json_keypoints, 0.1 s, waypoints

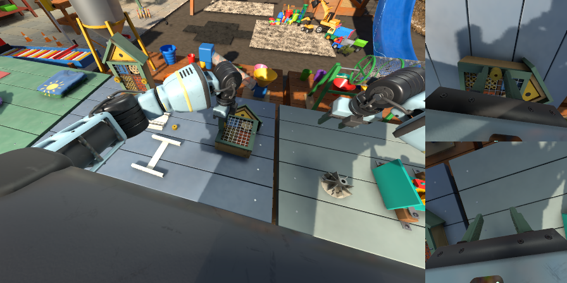R 635 -312 138, 35 -3 -94, -6 -100 1, 59. L 580 80 78, 0 0 -100, 99 -15 0, 34. Base. Head 15 56. Camera 185 19 532, 54 15 -83, 26 -97 0
{"right": {"points": [593.1, -308.6, 250.4, 636.9, -272.4, 137.5, 632.3, -351.4, 138.1]}, "left": {"points": [580.6, 80.2, 197.9, 607.3, 75.6, 77.9, 553.5, 83.8, 78.0]}, "base": [0.0, 0.0, 0.000], "head": [0.265, 0.978]}

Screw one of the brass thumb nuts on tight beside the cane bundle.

{"right": {"points": [593.4, -308.3, 250.4, 637.2, -272.1, 137.5, 632.6, -351.1, 138.2]}, "left": {"points": [580.4, 80.1, 198.8, 590.0, 78.2, 78.8, 570.3, 81.3, 78.9]}, "base": [0.4, -0.4, 0.000], "head": [0.267, 0.965]}
